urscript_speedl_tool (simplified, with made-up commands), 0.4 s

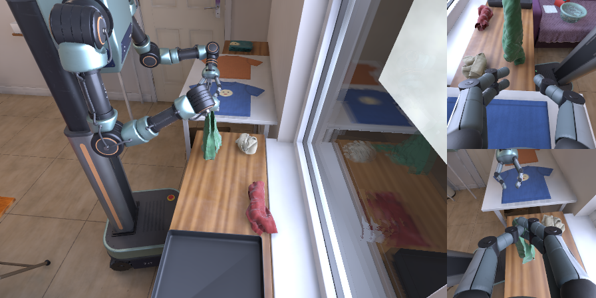R -48 536 868, 7 59 80, 99 4 -12, 0, tips 0 -2 144, 12 1 146, -12 3 147. L -66 635 1131, -7 65 -76, -100 0 8, 40, tips 0 29 145, 12 -28 146, -12 -28 147. Base. Camera 846, 1 66 75, 100 -1 0

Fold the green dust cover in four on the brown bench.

right: speedl(in_tool([0.082, 0.017, -0.124, 0.00, -0.12, -0.11]), a=5)
right: rq_move(255)
right: set_thumb([0.000, 0.000, 0.000])
right: set_index([0.000, 0.000, 0.000])
right: set_middle([0.000, 0.000, 0.000])
left: speedl(in_tool([0.001, 0.000, 0.000, 0.00, 0.00, 0.00]), a=5)
left: rq_move(173)
left: set_thumb([0.000, 0.000, 0.000])
left: set_index([0.000, 0.000, 0.000])
left: set_middle([0.000, 0.000, 0.000])
set_base([0.000, 0.000, 0.000])
